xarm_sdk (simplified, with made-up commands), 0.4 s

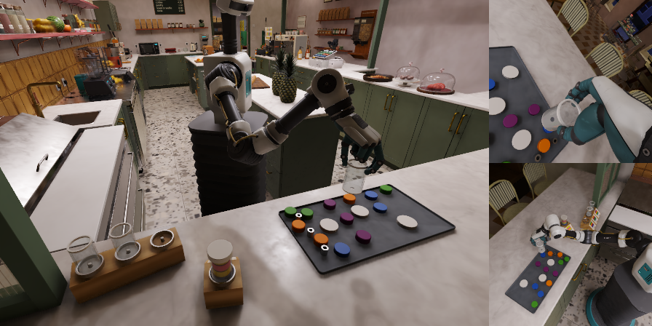R 503 -496 257, 0 0 -100, 90 -43 0, 44, tips 15 16 125, 23 75 126, 6 75 125, -10 42 56, -22 42 51. Base. Camera 381 -1114 580, -25 84 -48, 96 28 -2
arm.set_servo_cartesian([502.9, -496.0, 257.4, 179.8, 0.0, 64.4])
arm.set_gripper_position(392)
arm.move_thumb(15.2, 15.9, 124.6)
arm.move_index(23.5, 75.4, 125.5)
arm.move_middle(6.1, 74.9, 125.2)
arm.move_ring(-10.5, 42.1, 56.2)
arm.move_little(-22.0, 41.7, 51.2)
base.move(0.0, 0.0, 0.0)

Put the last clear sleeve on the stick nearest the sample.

arm.set_servo_cartesian([502.7, -496.0, 257.6, 179.8, 0.0, 64.4])
arm.set_gripper_position(259)
arm.move_thumb(16.1, 30.9, 122.5)
arm.move_index(22.6, 67.2, 124.4)
arm.move_middle(6.0, 67.6, 123.4)
arm.move_ring(-10.7, 42.4, 56.0)
arm.move_little(-21.7, 41.7, 51.1)
base.move(0.1, -0.1, -14.0)
